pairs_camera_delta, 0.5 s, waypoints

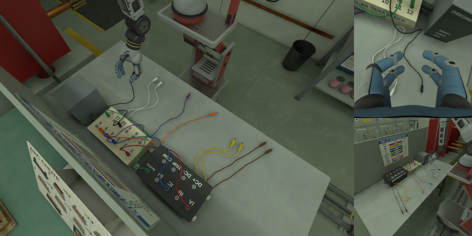R -238 -199 860, -34 70 63, -91 -42 -2, 40, tips 18 -27 146, 18 28 147, -18 28 147, -18 -28 146. Base. Camera 830, 1 -45 -89

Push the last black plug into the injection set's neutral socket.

position x=-18 y=-77 z=+105 rotation rx=+17.2 ry=+18.1 rz=-3.7 grip=-1 thumb thumb_x=+0 thumb_y=+0 thumb_z=+0 index index_x=+0 index_y=+0 index_z=+0 middle middle_x=+0 middle_y=+0 middle_z=+0 ring ring_x=+0 ring_y=+0 ring_z=+0
